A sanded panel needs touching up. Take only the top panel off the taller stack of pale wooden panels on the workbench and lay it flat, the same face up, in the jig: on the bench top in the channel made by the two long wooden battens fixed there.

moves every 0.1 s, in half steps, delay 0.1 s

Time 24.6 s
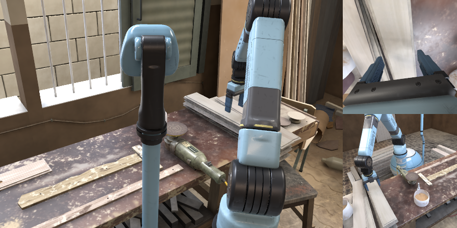C528 R582666579500600500424500435083e574540490

hold
hold
hold
R499494498
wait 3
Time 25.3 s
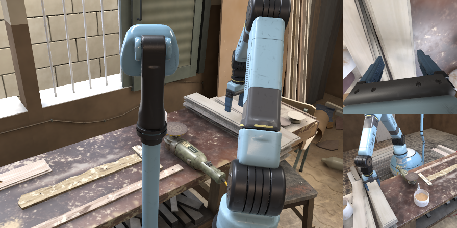C528 R581665578500600500424500435083e574540490

R500504500
R500514500
R500528500
R500536500
R501536502
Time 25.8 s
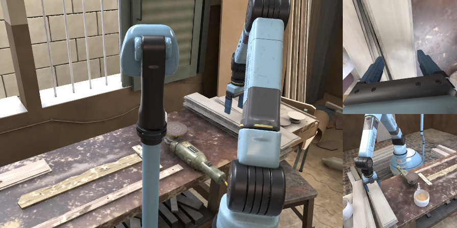C528 R581670579500600500424500435083e574542493

R501528502
R500518500
R499510498
hold
